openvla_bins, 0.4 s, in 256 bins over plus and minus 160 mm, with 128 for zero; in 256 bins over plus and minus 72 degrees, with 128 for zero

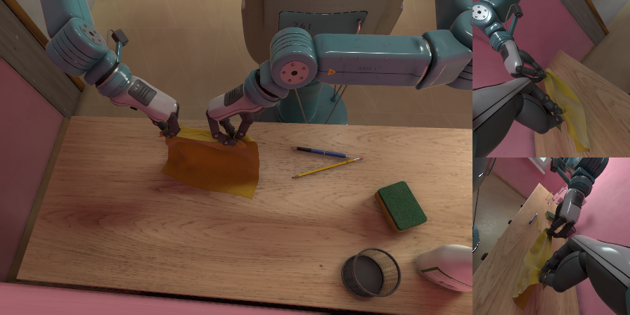R -136 -59 663, 8 47 88, 90 35 -27, 0, tips 16 32 123, 22 45 124, 5 43 124. L -10 -42 653, 5 60 80, 100 -1 -6, 0, tips 15 -33 123, 24 -44 123, 4 -43 123. Camera 717, -8 -41 -91

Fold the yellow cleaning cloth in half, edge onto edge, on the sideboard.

134 102 90 126 125 126 0 128 128 128 128 128 128 128 128 128 134 98 89 126 126 121 0 128 128 128 128 128 128 128 128 128
